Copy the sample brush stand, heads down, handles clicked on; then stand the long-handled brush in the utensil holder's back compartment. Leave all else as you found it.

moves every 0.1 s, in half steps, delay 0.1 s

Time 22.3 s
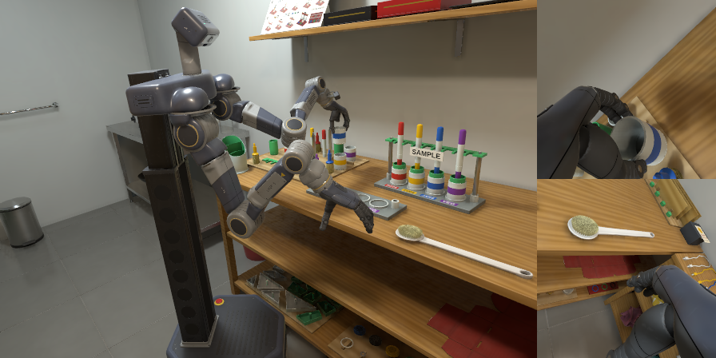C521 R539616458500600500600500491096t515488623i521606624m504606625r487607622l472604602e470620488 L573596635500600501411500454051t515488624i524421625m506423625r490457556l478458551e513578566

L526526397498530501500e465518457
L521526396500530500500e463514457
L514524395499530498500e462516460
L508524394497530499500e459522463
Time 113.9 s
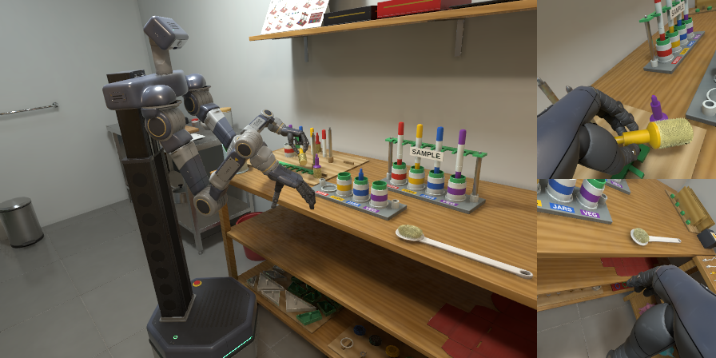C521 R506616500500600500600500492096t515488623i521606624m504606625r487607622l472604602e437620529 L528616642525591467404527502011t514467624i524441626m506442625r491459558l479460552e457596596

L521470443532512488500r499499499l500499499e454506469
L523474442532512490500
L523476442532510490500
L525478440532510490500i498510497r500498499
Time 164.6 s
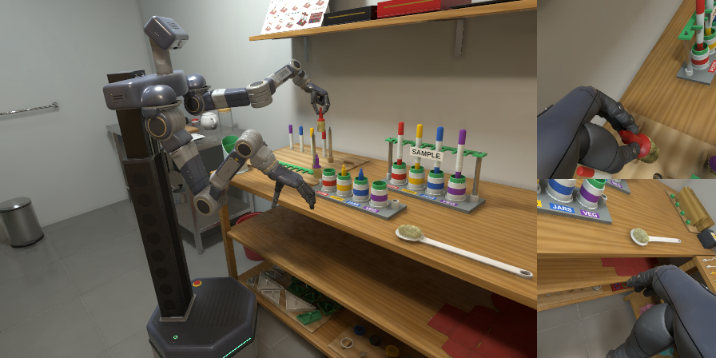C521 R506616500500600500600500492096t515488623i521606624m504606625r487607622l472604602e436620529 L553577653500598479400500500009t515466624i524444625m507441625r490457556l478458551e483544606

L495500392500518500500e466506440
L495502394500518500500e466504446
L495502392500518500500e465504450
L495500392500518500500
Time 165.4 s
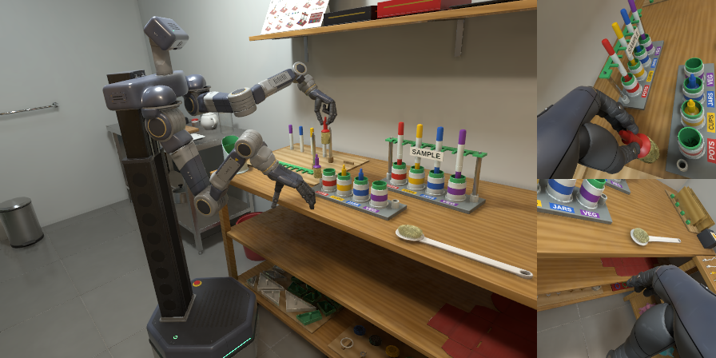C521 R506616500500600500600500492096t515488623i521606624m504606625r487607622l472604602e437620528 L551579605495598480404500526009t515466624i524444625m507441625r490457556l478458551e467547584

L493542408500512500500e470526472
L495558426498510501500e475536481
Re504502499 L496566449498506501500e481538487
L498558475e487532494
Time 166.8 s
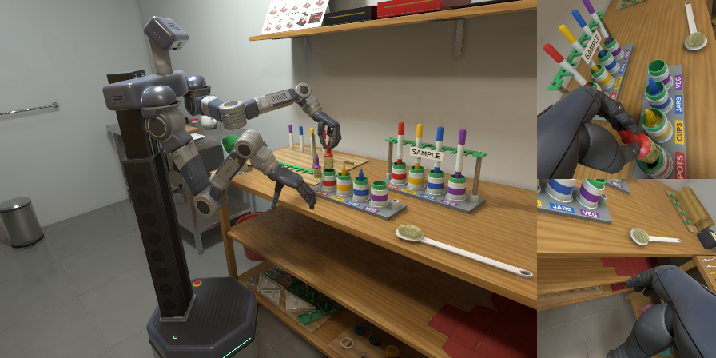C521 R506616500500600500600500492096t515488623i521606624m504606625r487607622l472604602e437620528 L550597587493598480406500533009t515466624i524444625m507441625r490457556l478458551e460556579

L499500503t503480493
hold
hold
L497506503505500496500t502483494i498508497m499509496
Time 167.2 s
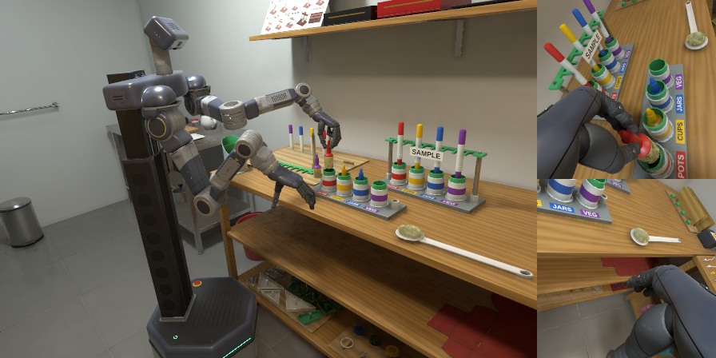C521 R506616500500600500600500492096t515488623i521606624m504606625r487607622l472604602e437620529 L550597587493598480406500534009t516466624i524444625m507441625r490457556l478458551e460557579

L495514504510500493500t502486496i498507498m499508497
L494518502
L497520503
L499528503
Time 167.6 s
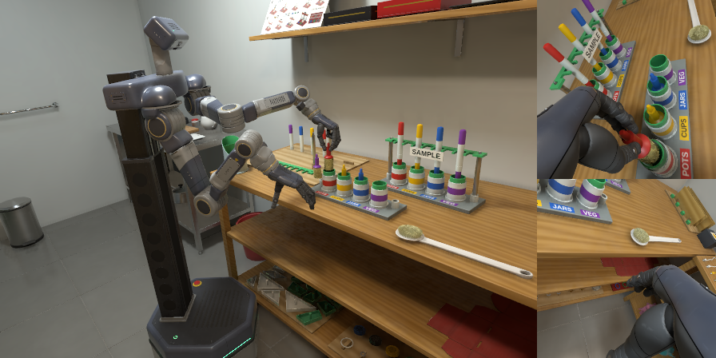C521 R506616500500600500600500492096t515488623i521606624m504606625r487607622l472604602e437620528 L550600587496599485406502534009t516467624i524443626m506442626r490457556l478458551e458560578

L499536503
L497544503
L496546501
L498546501e499518504
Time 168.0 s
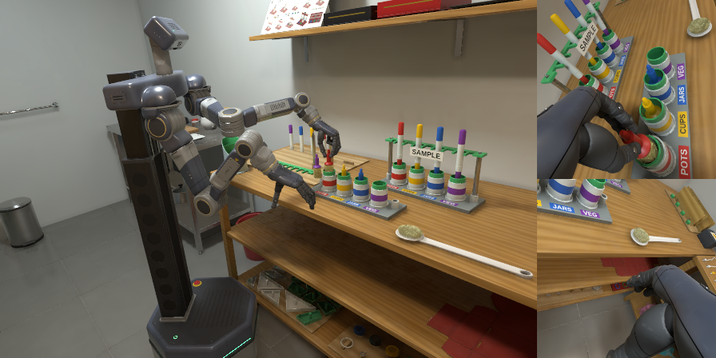C521 R507616500500600500600500492096t515488623i521606624m504606625r487607622l472604602e437620528 L550609588496599485406501534009t517467624i524443626m506442626r490457556l478458551e457565578

L499544503
L499534503
L497522503
L497510503
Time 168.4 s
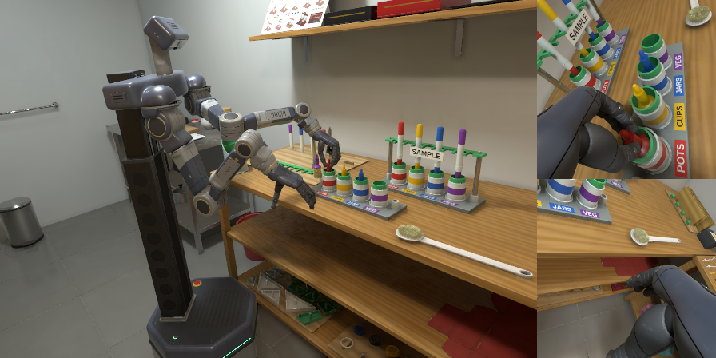C521 R507616500500600500600500492096t515488623i521606624m504606625r487607622l472604602e436620529 L550618587496599485406502534009t517467624i524443626m506442626r490457556l478458551e457569579

Lt500486495m500507497
hold
hold
hold
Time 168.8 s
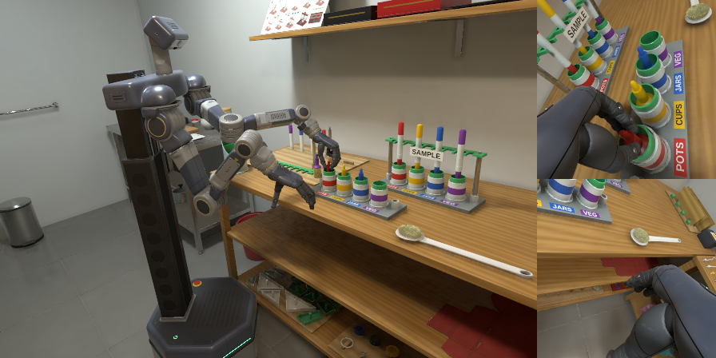C521 R506616500500600500600500492096t515488623i521606624m504606625r487607622l472604602e436620529 L550618588496599485406502534009t516467624i524443626m507442626r490457556l478458551e456569579

L498498501
Lt500493498i499504499m500503499
Lt501500500i500501500m500501500
L499496503t500501500i500498500m500499500
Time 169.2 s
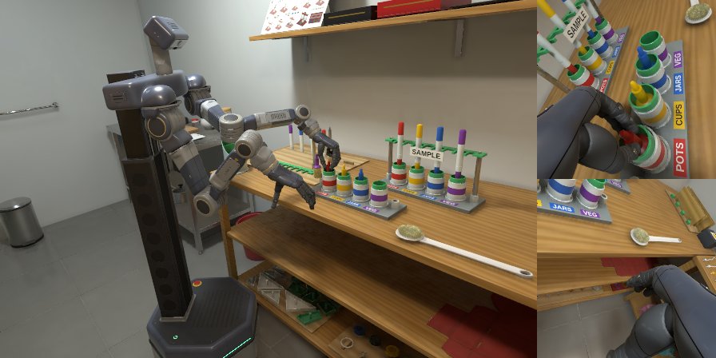C521 R506616500500600500600500492096t515488623i521606624m504606625r487607622l472604602e436620529 L550618587496599485406502534011t516468624i524443626m507441626r490457556l478458551e456569579

Lt500502500i500497500m500497500
Lt500503500i500496500m500496500
Lt500507499i500490499m500491499r500501502l500501501
L498482501t499508499i500489499m500490499r500503503l501502505
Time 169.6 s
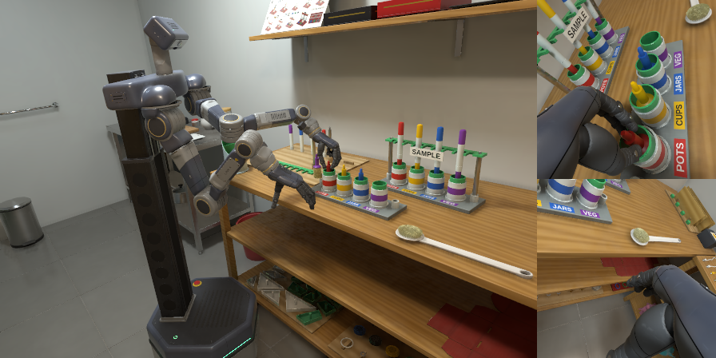C521 R506616500500600500600500492096t515488623i521606624m504606625r487607622l472604602e436620529 L550618588496599485406502534020t516472624i524437626m507436626r490458556l478458551e457569579

L498458501t499505500m500493500r500502506l500501503
L495442516i500497500r500501504l501502503e508472498
L491436543502500499500l501502503e515464501
L487444571506500498500r500500502
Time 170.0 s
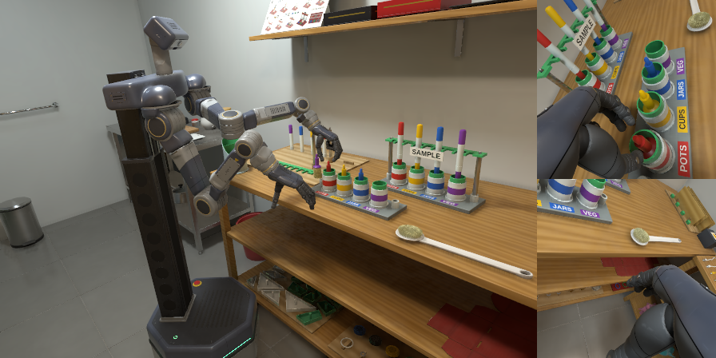C521 R506616500500600500600500492096t515488623i521606624m504606625r487607622l472604602e436620529 L549607591497599486406502533033t516477624i524429625m507429626r490460562l479461556e458563579

L483462592510502499500r500500502l500500502
L481478605512502498500r500500502l500500502
L480486607514500498500r500500502e528500522
L479498604512500498500r500500502e529502524
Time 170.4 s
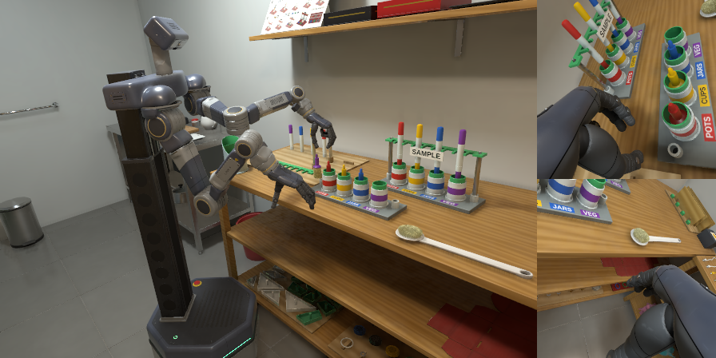C521 R507616500500600500600500492096t515488623i521606624m504606625r487607622l472604602e437620529 L546601613499600494406501534033t515477624i524430625m507429626r490460564l479462559e463562582

L480514595510500497500r500500502l500499501e528510527
L485530572508500498500
L492540540
L497536516
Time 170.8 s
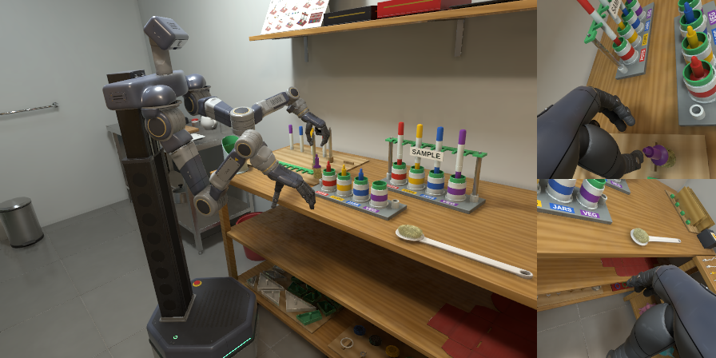C521 R506616500500600500600500492096t515488623i521606624m504606625r487607622l472604602e436620529 L543607629500600500406500534033t515477624i524430625m507429626r490460566l478461560e467566587

hold
hold
L497498499
hold
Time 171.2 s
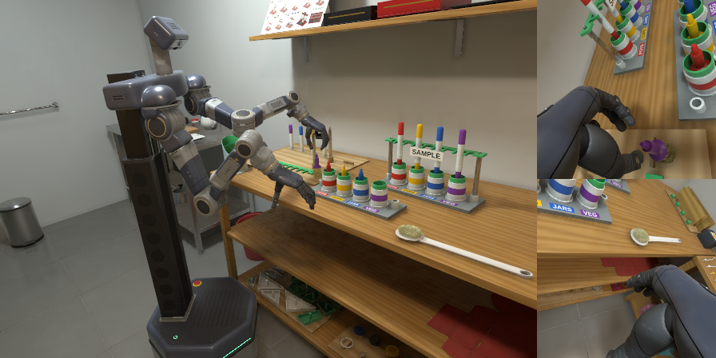C521 R506616500500600500600500492096t515488623i521606624m504606625r487607622l472604602e436620529 L543609629500600500406500534033t515477624i524430625m507429626r490460566l478461560e467567587

hold
hold
L498500501
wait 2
L498498501
hold
L498502501
L496518501
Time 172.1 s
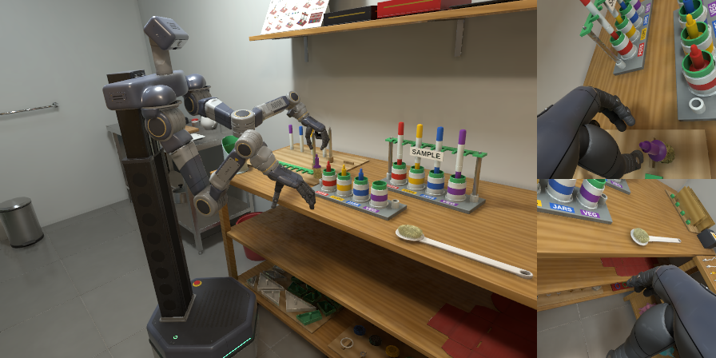C521 R506616500500600500600500492096t515488623i521606624m504606625r487607622l472604602e436620529 L543610629500600500406500534033t515477624i524430625m507429626r490460566l478461560e467567587

L497536503
L497546503
L497550503e495520504
L496542501e497514503
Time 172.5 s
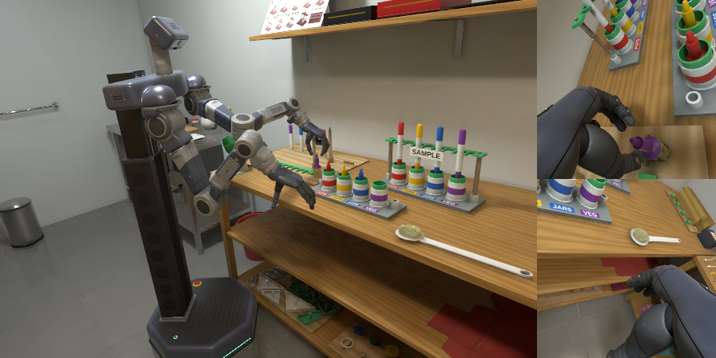C521 R507616500500600500600500492096t515488623i521606624m504606625r487607622l472604602e436620529 L543619629500600500406500534033t515477624i524430625m507429626r490460566l478461560e466572588

L498528501
L498514501
hold
hold
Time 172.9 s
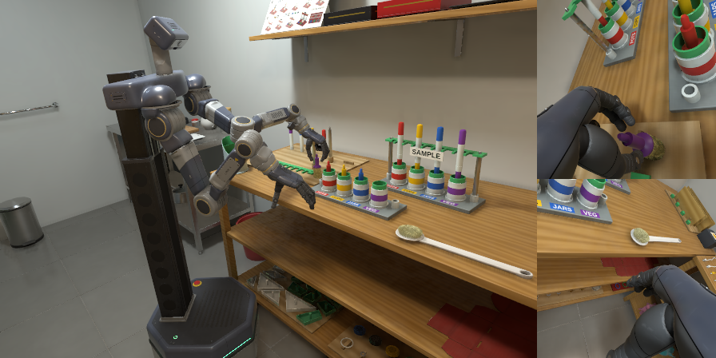C521 R506616500500600500600500492096t515488623i521606624m504606625r487607622l472604602e436620529 L543623629500600500406500534033t515477624i524430625m507429626r490460566l478461560e465574588

hold
Lt500495500i500505500m500506500
hold
Lt499495500i500505500m500506500
Lt499496500i500505500m500506500
Lt500496500i500505500m500506500
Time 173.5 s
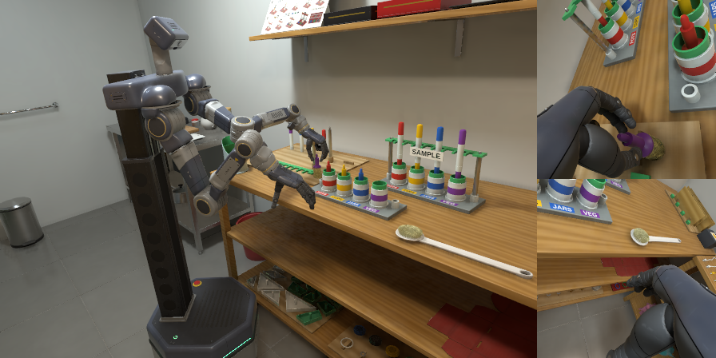C521 R506616500500600500600500492096t515488623i521606624m504606625r487607622l472604602e436620529 L543623629500600500406500534022t515472624i524435625m507436626r490460566l478461560e465574588

Lt500496500i500505500m500506500
Lt500496500i500505500m500506500
Lt500501500i500505500m500501499
Li500505500
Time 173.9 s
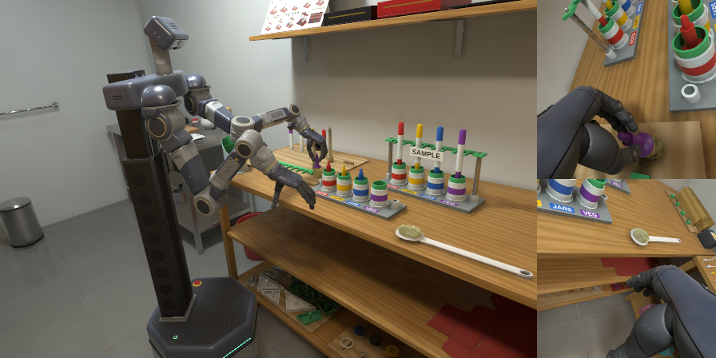C521 R506616500500600500600500492096t515488623i521606624m504606625r487607622l472604602e436620529 L543623629500600500406500534013t515469625i524442626m507441627r490460566l478461560e465574588

Li500506500
Lt500497500i500503500m500501500
Lt501490498i499503499m499504499r500500499l501500499
Lt501485496i498504498m499506498r500500497l501500497
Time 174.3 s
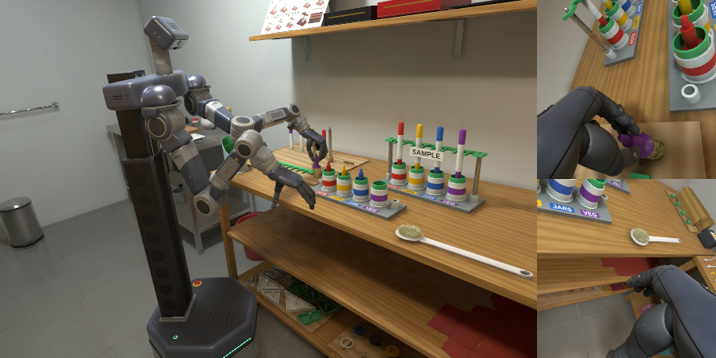C521 R506616500500600500600500492096t515488623i521606624m504606625r487607622l472604602e436620529 L543623629500600500406500534012t515470625i524445626m507441625r490460566l478461560e465574588

Lt501488497
L499490503t501488496i499506497m500506497r500500497l501500497
L499472503t501486496i499507497m500507497r500500497
L498458501r500500497l500500498
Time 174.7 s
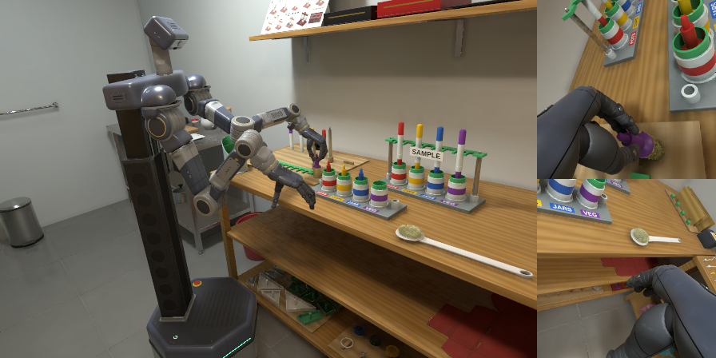C521 R507616500500600500600500492096t515488623i521606624m504606625r487607622l472604602e436620529 L543622629500600500406500534010t515468624i524445625m506442625r490460562l479461556e466573588

L496454501r500500497l500500498
L498464501r500500497l500500498
L499484503
Lr500499498l500499498
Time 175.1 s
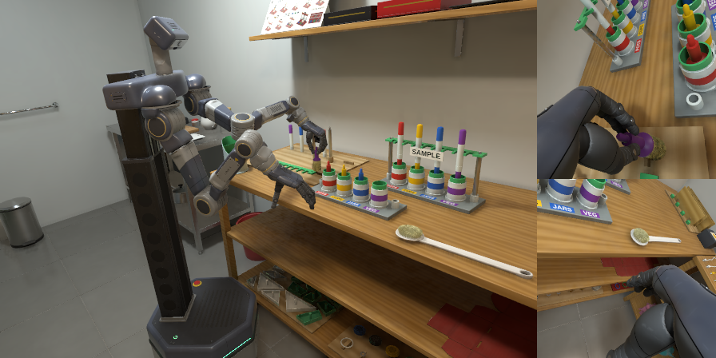C521 R506616500500600500600500492096t515488623i521606624m504606625r487607622l472604602e436620529 L543614629500600500406500534009t515468624i524445625m506442625r490460559l479461553e466570587

hold
hold
Lr499499499l500499499 B502498500
B509490500
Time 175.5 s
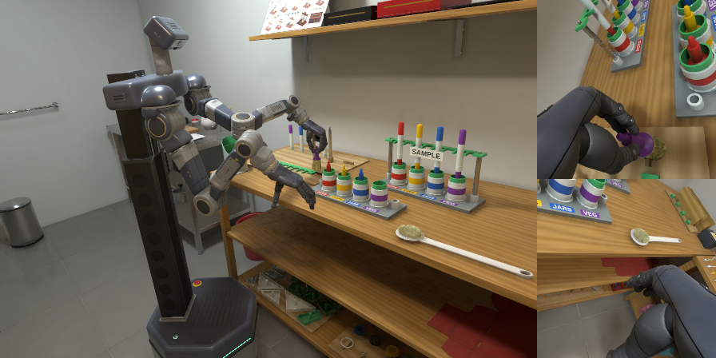C521 R507616500500600500600500492096t515488623i521606624m504606625r487607622l472604602e437620528 L543614629500600500406500534009t515468624i524445625m506442625r490459557l479459552e467570587

B520480500
Lr500498499 B529470500
L505502490503502501500 B536463500
B540458500
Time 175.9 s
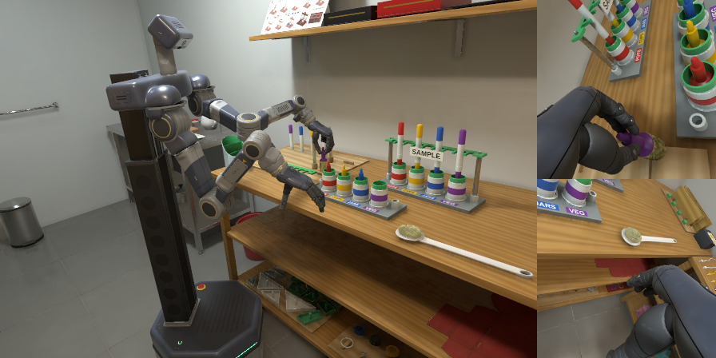C521 R517616487500600500600500492096t515488623i521606624m504606625r487607622l472604602e447620516 L554614616500600500406500535009t515468624i524445625m506442625r490457556l478459551e477570575

B542457500
B539459500
B535464500
B528471500
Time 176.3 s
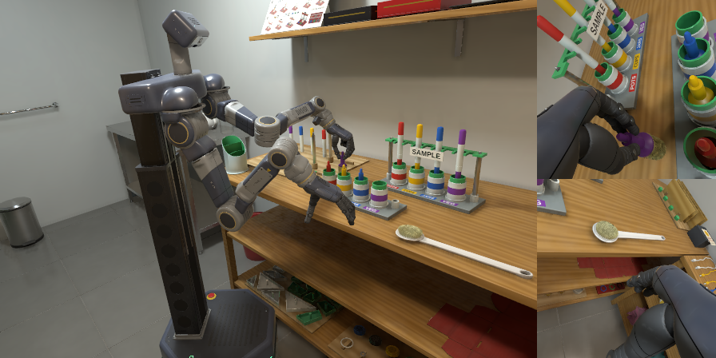C521 R533616467500600500600500492096t515488623i521606624m504606625r487607622l472604602e463620496 L570614596500600501406500535009t515468624i524445625m506442625r490457556l478459551e493570555

B519480500
B509490500
hold
hold
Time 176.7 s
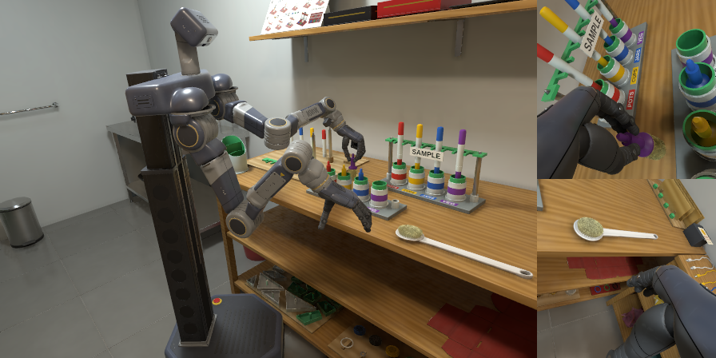C521 R538616461500600500600500492096t515488623i521606624m504606625r487607622l472604602e468620490 L575614590500600500406500535009t515468624i524445625m506442625r490457556l478459551e498570549

hold
hold
hold
hold
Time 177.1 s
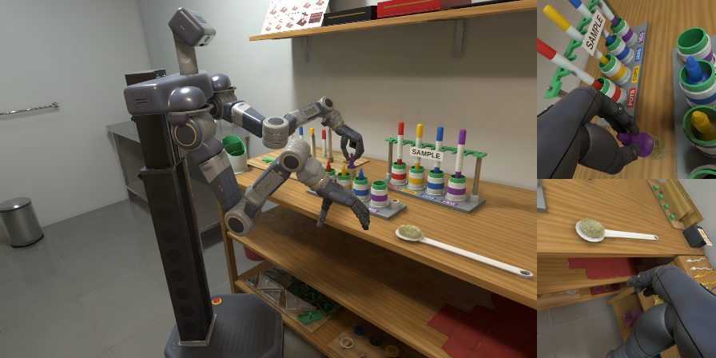C521 R538616462500600500600500492096t515488623i521606624m504606625r487607622l472604602e468620491 L574614591500600500406500535009t515468624i524445625m506442625r490457556l478459551e498570550

hold
hold
hold
L498472501
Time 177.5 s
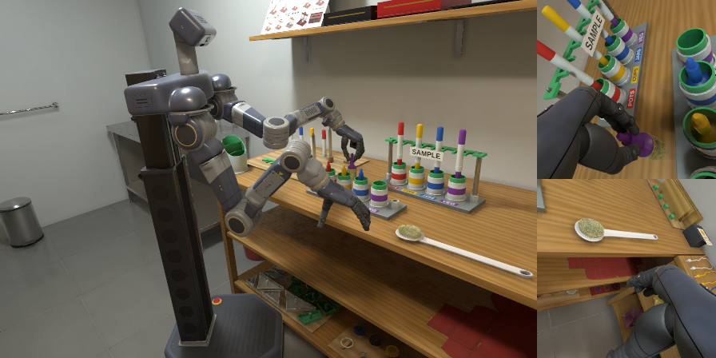C521 R538616462500600500600500492096t515488623i521606624m504606625r487607622l472604602e468620491 L574614591500600500406500535009t515468624i524445625m506442625r490457556l478459551e498570549

L498444501
L498420501
L499406498e515450501
L504406480e506446494
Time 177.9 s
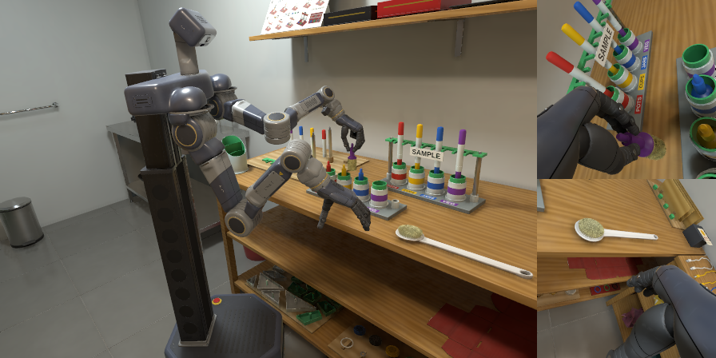C521 R538616462500600500600500492096t515488623i521606624m504606625r487607622l472604602e468620491 L575598591500600500406500535009t515468624i524445625m506442625r490457556l478459551e500563549

L511416455e493456485
L517440427e480472477
L522468411500498500500e476490476
L526490403e474500477
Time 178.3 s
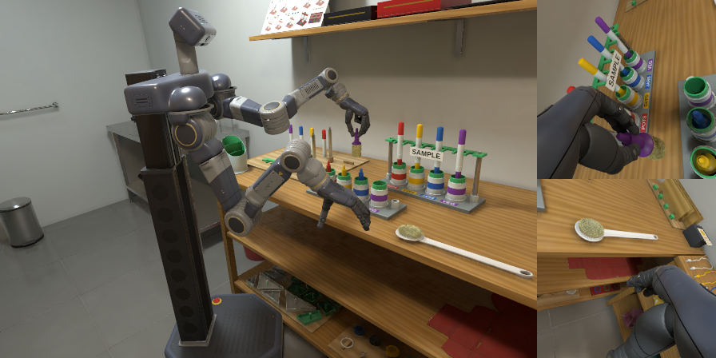C521 R538616462500600500600500492096t515488623i521606624m504606625r487607622l472604602e468619491 L578584576500600500406500534009t515468624i524445625m506442625r490457556l478459551e496556545

L525504402e474504479
L525514402
L524522404
L522532413i498507497m500508496l500499500
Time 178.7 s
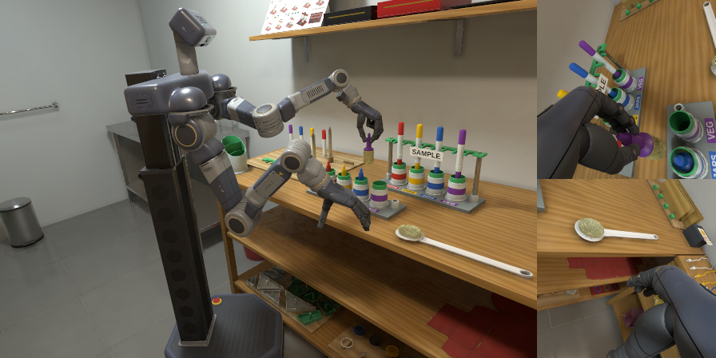C521 R538616462500600500600500492096t515488623i521606624m504606625r487607622l472604602e468620490 L584587554500600500406500534009t515468624i524445625m506442625r490457556l478459551e491558541

L520538424t501484495i498508497m499509496
L512540452t502482494m499510495e493516498
L505536475t502481493i498509496
L499522492t501484495i498507497m500509496
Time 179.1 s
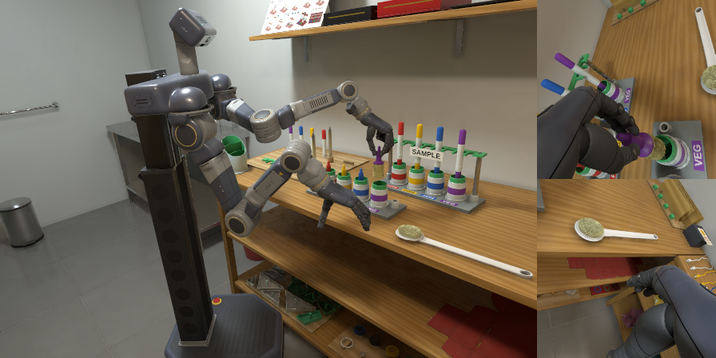C521 R538616462500600500600500492096t515488623i521606624m504606625r487607622l472604602e468620490 L587596542500600500406500534008t515467624i524446625m506442625r490457556l478458551e490562540

Lt501487496i498505498m500508497
hold
Lm500508496
hold
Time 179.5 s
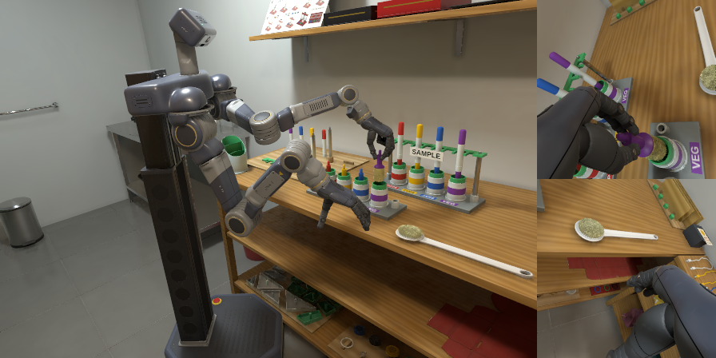C521 R538616462500600500600500492096t515488623i521606624m504606625r487607622l472604602e468620490 L587597541500600500406500534009t515467624i524445625m506442625r490457556l478458551e489563540

hold
hold
L499498504
hold
hold
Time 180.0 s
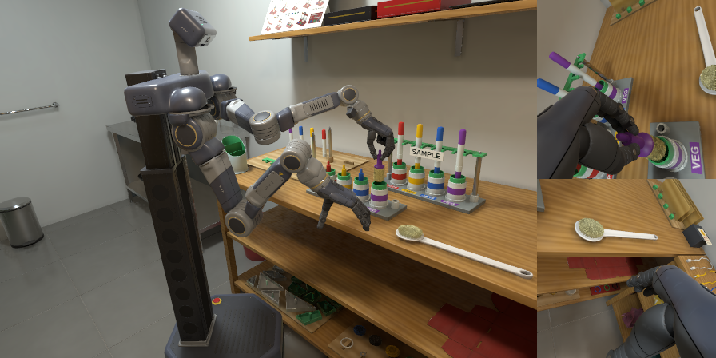C521 R538616462500600500600500492096t515488623i521606624m504606625r487607622l472604602e468620490 L587597542500600500406500534009t515468624i524445625m507442625r490457556l478458551e490562541

hold
L499506503
L499514503501498497500
L499518503
L499520503
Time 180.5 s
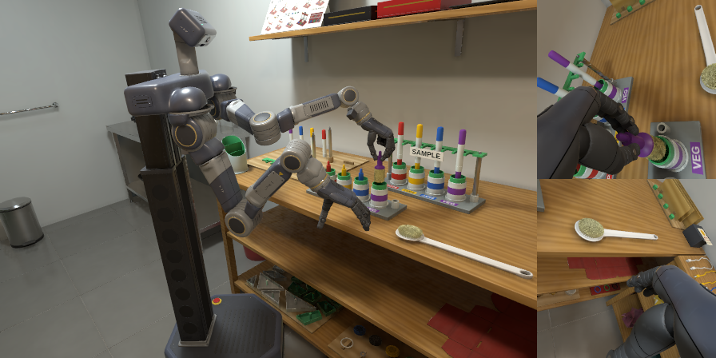C521 R538616462500600500600500492096t515488623i521606624m504606625r487607622l472604602e468620490 L588599542501600501406501533009t515468624i524445625m507442625r490457556l478458551e489564541

L499528503
L497536503
L496544501
L498546501e497516503
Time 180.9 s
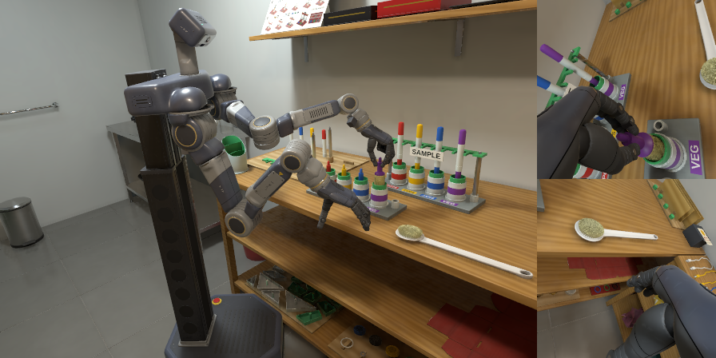C521 R538616462500600500600500492096t515488623i521606624m504606625r487607622l472604602e468620490 L588606542501600501406501533009t515468624i524445625m507442625r490457556l478458551e488569541

L498546501
L497542503
L497534503
L499522503
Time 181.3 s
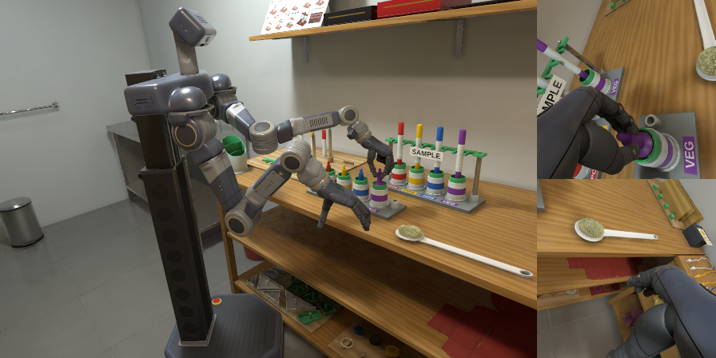C521 R538616462500600500600500492096t515488623i521606624m504606625r487607622l472604602e468620491 L587616542501600501406501533009t515468624i524445625m507442625r490457556l478458551e487573542

L499510503
hold
hold
Lt500494498i499503499m500504498
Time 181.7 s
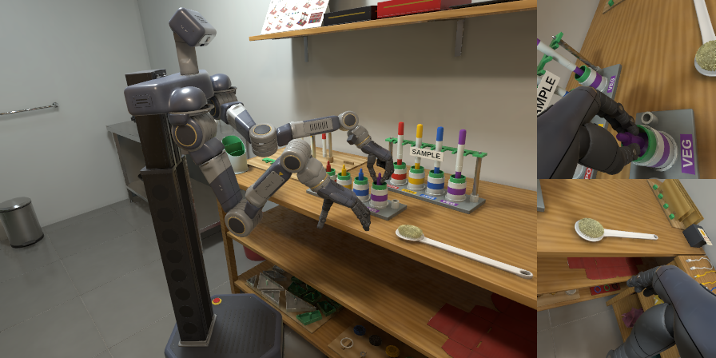C521 R538616462500600500600500492096t515488623i521606624m504606625r487607622l472604602e468620491 L588618542501600501406501533009t515468624i524445625m507442625r490457556l478458551e487573542

L499496503t501500500i500501500m500501500
Lt500501500i500498500m500499500
Lt500502500i500497500m500497500
L496496501t500503500i500496500m500496500
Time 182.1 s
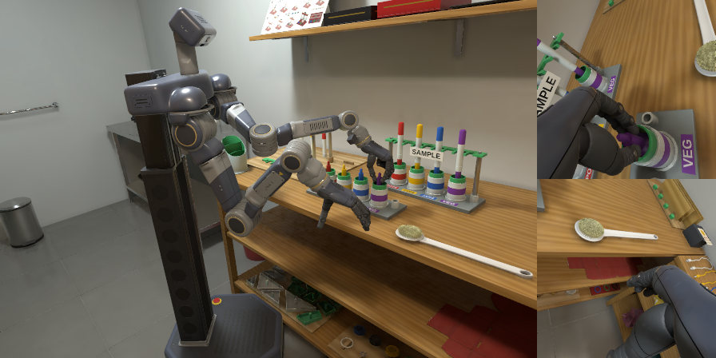C521 R538616462500600500600500492096t515488623i521606624m504606625r487607622l472604602e468620491 L588618542501600501406501533014t515470625i524443625m507440625r490457556l478458551e487573542

L496492501t500507500i501489500m500492500r500501502l500501501
L499472503t500507500i500487500m500491500r500500504l501502505
L498450507t500504500r500501504l500501503
L488436529r500503504l501502505
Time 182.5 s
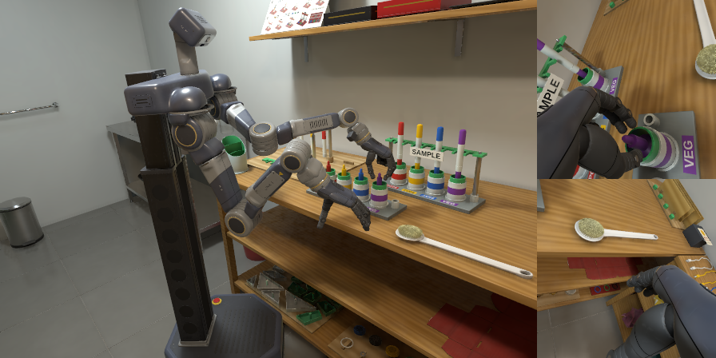C521 R538616462500600500600500492096t515488623i521606624m504606625r487607622l472604602e468620491 L588612542501600501406501533031t515477624i524431625m507430625r490458560l478459555e487571542

L477434554500496500500r500502504e504470492
L468448577500490500500r500501505l501501504e500480494
L461466594498484501500l500500502e499490496
L459476601498478501500e499494498
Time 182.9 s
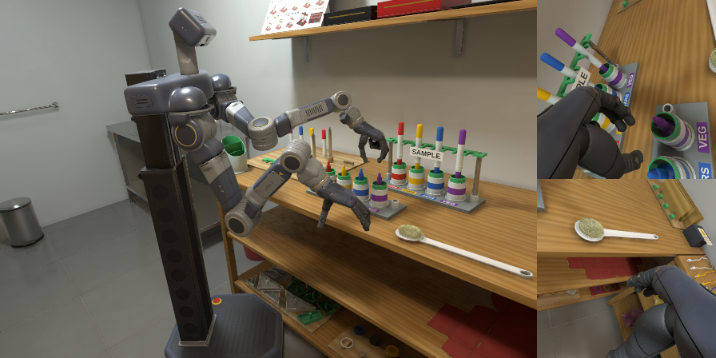C521 R538616462500600500600500492096t515488623i521606624m504606625r487607622l472604602e468620490 L582601558502600500404501527033t515477624i524429625m507430625r490460565l479461559e487567540

L459478601501474502500l500500501
L459478601501470502500
L460480603501468502500
L460480603501468502500e515494508
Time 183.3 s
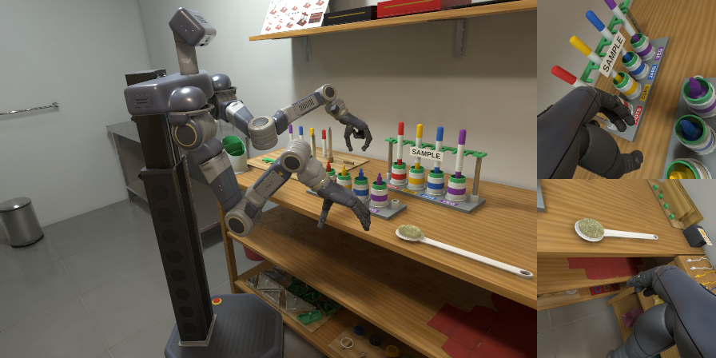C521 R538616462500600500600500492096t515488623i521606624m504606625r487607622l472604602e468620491 L573597580501600500400501505033t515477625i524429625m507430625r490460566l478461560e488567540

L460478603500468500500e520488510
L459478601500470500500e526490517
L459478601501470502500e533490523
L460478603501468502500e535486524
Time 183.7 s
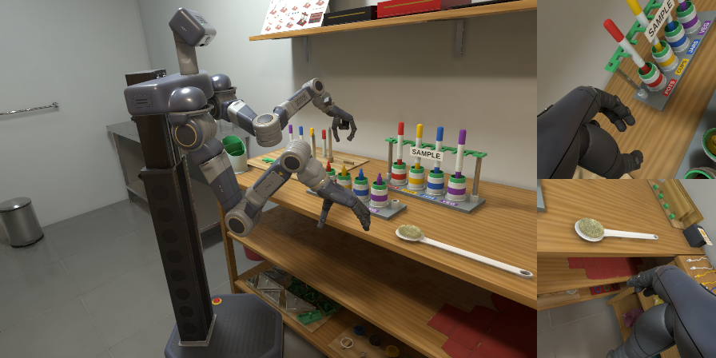C521 R538616462500600500600500492096t515488623i521606624m504606625r487607622l472604602e468620490 L565592602500600500402500481033t515477625i524429625m507430625r490460566l478461560e493565544

L460478603500468500500e540484531
L459478601500470500500e540486533
L459480601500470500500e542486539
L459480601500468500500e544484547
